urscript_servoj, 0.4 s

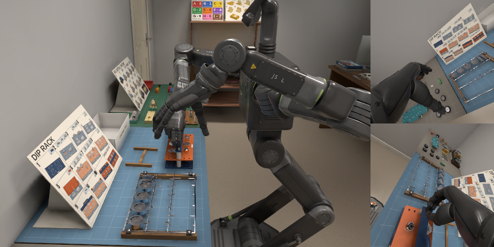R joints 98 20 -108 116 69 -40 30, 339 78 120, 0 -1 -100, 25 97 0, 11, tips 16 33 124, 24 60 125, 6 58 125, -10 43 56, -22 42 51. L joints 64 113 -34 116 106 -75 12, 305 473 370, 0 0 -100, -100 0 0, 96, tips 15 12 123, 21 -106 124, 4 -106 125, -13 -107 122, -28 -104 102. Torso joints 300. Base. Camera 274 1121 687, 3 -91 -42, -100 -4 0
servoj([1.7032, 0.3525, -1.8835, 2.0200, 1.2111, -0.6910, 0.5220]) # right
rq_move(227) # right
set_thumb([0.016, 0.033, 0.124]) # right
set_index([0.024, 0.060, 0.125]) # right
set_middle([0.006, 0.058, 0.125]) # right
set_ring([-0.010, 0.043, 0.056]) # right
set_little([-0.022, 0.042, 0.051]) # right
servoj([1.1199, 1.9746, -0.5952, 2.0219, 1.8524, -1.3059, 0.2130]) # left
rq_move(0) # left
set_thumb([0.015, 0.012, 0.123]) # left
set_index([0.021, -0.106, 0.124]) # left
set_middle([0.004, -0.106, 0.125]) # left
set_ring([-0.013, -0.107, 0.122]) # left
set_little([-0.028, -0.104, 0.102]) # left
set_torso([0.300])
set_base([0.000, 0.000, 0.0000])

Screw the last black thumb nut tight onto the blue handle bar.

servoj([1.6801, 0.3505, -1.8931, 2.0125, 1.1806, -0.6847, 0.5282]) # right
rq_move(255) # right
set_thumb([0.017, 0.049, 0.119]) # right
set_index([0.023, 0.053, 0.122]) # right
set_middle([0.006, 0.049, 0.121]) # right
set_base([0.000, 0.000, -0.0002])
